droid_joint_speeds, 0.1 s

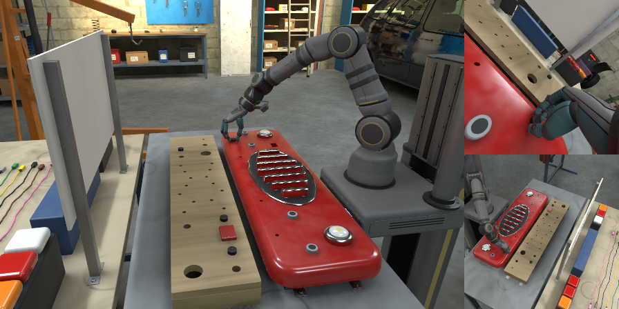R joints 48 21 2 105 46 36 -80, 438 -274 933, 0 0 -100, 100 0 0, 16, tips 13 23 105, 18 52 105, 4 51 106. Torso joints 520. Base. Camera 623 846 1374, -15 -90 -41, -99 16 0

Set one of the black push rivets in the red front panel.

[-0.02, -0.08, -0.03, -0.02, -0.07, 0.08, 0.10, 0.74, 0.000, -0.015, -0.005, 0.000, 0.017, 0.000, 0.000, 0.013, -0.001, 0.000, 0.000, 0.000, 0.00]
